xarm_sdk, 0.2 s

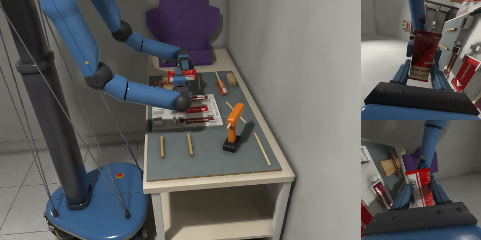R 451 27 178, 1 100 0, 0 0 100, 53. L 487 43 178, 0 -100 -1, 0 1 -100, 53. Base. Camera 392 -1207 772, 4 83 -55, 100 -8 -4
right.set_servo_cartesian([451.2, 27.2, 178.2, 90.0, -0.1, 179.6])
right.set_gripper_position(480)
left.set_servo_cartesian([487.4, 42.7, 178.2, -90.3, -0.1, -180.0])
left.set_gripper_position(480)
base.move(0.0, 0.0, 0.0)

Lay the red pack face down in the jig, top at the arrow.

right.set_servo_cartesian([451.1, 27.4, 178.1, 90.2, -0.1, 179.6])
right.set_gripper_position(462)
left.set_servo_cartesian([486.6, 42.8, 178.9, -90.2, -0.1, -180.0])
left.set_gripper_position(615)
base.move(-0.1, 0.1, 0.0)
